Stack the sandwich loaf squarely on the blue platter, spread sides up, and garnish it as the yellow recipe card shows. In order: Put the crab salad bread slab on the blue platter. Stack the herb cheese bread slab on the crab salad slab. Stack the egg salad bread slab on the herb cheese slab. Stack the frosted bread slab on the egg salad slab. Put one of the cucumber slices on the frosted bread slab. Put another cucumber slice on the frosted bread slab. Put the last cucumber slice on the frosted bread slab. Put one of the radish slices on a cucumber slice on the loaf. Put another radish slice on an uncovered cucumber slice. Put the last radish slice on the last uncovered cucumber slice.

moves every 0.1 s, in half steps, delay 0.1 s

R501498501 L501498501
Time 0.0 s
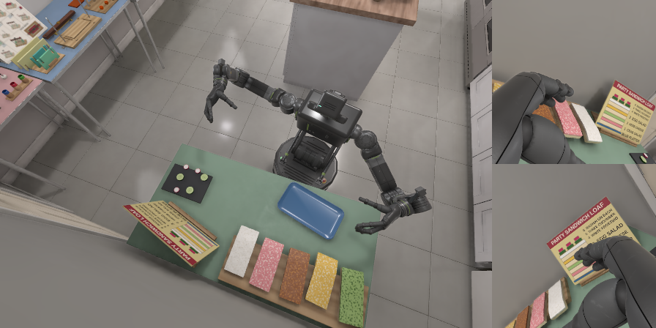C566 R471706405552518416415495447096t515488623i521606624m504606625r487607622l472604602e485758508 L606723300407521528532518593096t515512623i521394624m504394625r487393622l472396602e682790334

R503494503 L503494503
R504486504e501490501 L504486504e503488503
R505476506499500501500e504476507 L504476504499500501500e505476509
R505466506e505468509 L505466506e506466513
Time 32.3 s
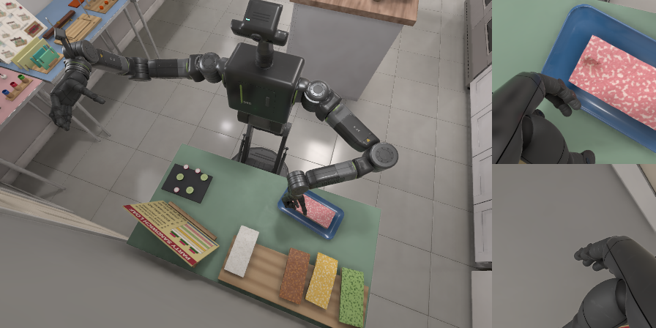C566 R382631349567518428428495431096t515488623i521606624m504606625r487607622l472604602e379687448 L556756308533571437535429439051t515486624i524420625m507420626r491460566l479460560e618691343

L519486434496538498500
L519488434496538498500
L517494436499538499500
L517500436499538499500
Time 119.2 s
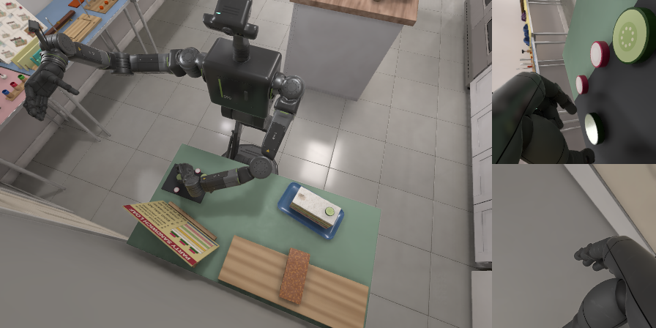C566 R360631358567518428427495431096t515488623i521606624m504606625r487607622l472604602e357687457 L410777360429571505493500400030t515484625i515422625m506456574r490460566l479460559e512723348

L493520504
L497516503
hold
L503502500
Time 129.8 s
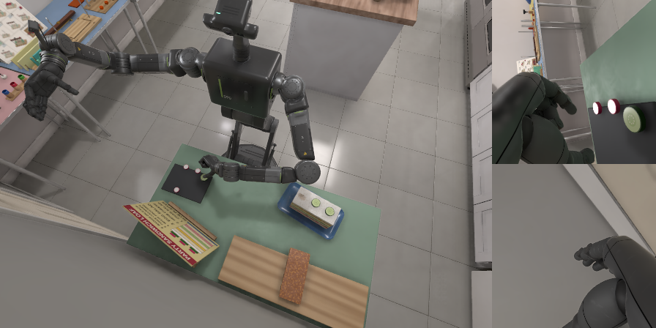C566 R360632358567518428427495431096t515488623i521606624m504606625r487607622l472604602e357687457 L443767360431571485521501402030t515484624i515422625m507456574r490460566l478460559e555721341

L498554504
L501526501
L501508501500500500500
hold
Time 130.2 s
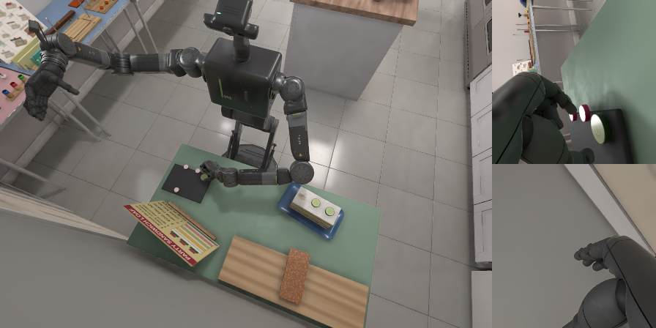C566 R360631358567518428427495431096t515488623i521606624m504606625r487607622l472604602e357687457 L442775360431571485521500402030t515484624i515422625m507456574r490460566l478460559e554725343

hold
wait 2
L503496500
L506496500
hold
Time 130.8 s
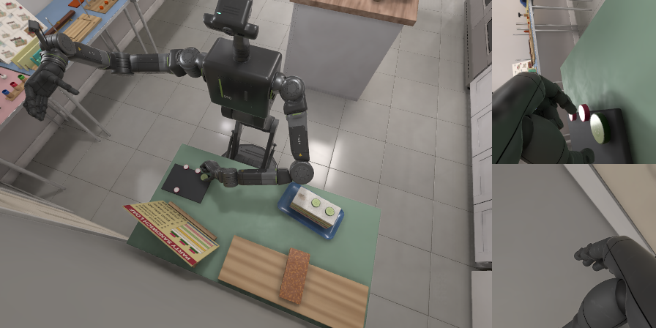C566 R360631358567518428427495431096t515488623i521606624m504606625r487607622l472604602e357687457 L443775360431571485521500402030t515484624i515422625m507456574r490460566l478460559e554724343

hold
hold
L494514500
L487530498
L489532499
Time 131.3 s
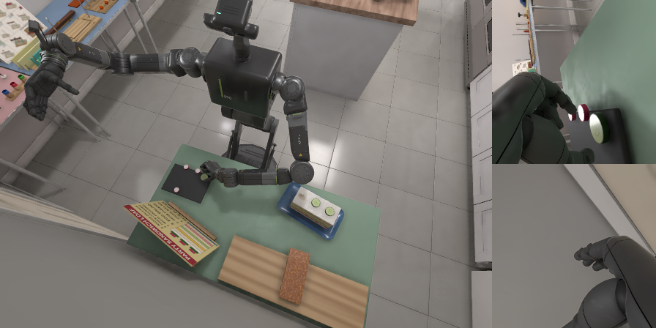C566 R360631358567518428427495431096t515488623i521606624m504606625r487607622l472604602e357687457 L442777360431571485521500402030t515484624i515422625m507456574r490460566l478460559e552726344

L497524500
L501512501
hold
L503500500
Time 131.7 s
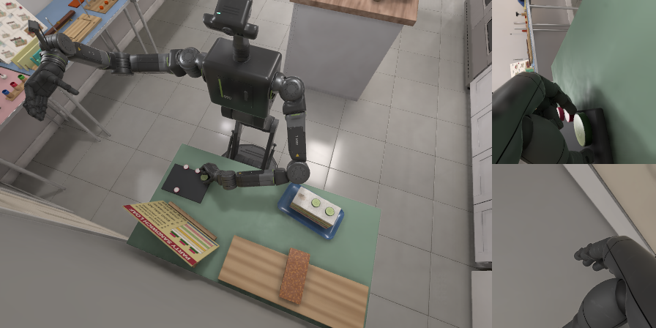C566 R360631358567518428427495431096t515488623i521606624m504606625r487607622l472604602e357687457 L440782360431571485521500402030t514484624i515422625m507456574r490460566l478460559e551728345

Lt501497500i500502500
Lt501495500i500505500
Lt501495500
Lt501495500i500505500
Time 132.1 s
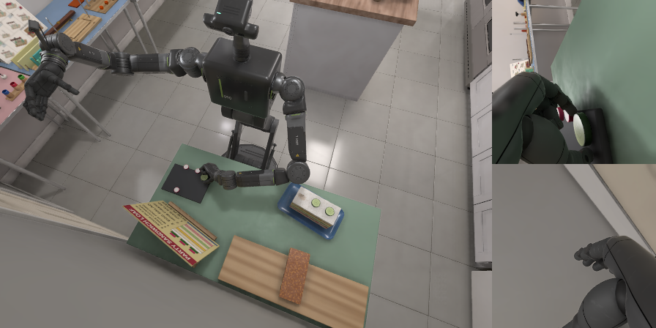C566 R360631358567518428427495431096t515488623i521606624m504606625r487607622l472604602e357687457 L440782360431571485521500402026t514481624i515425625m507457574r490460566l478460559e551728345

Lt501495500i500499500
Li500499500
Lt501495500
Lt501499500i500503500m500500499r500500499
Ll500500499
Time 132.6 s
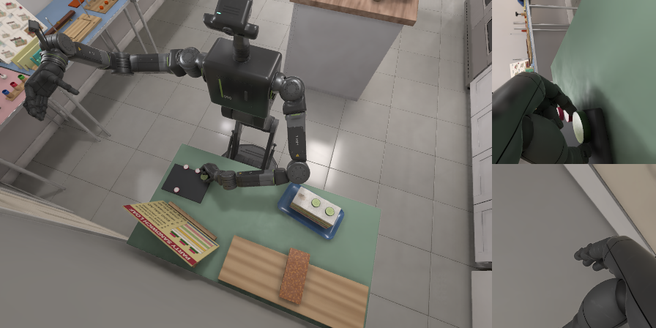C566 R360631358567518428427495431096t515488623i521606624m504606625r487607622l472604602e357687457 L440782360431571485521500402022t513478625i515425626m507456573r490460565l478460559e551728345

Li500504500m500500498r500500498
Lt502499500
Ll501500499
Li501504500
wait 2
L506482497t501497499i500504499
L514464495500498500500
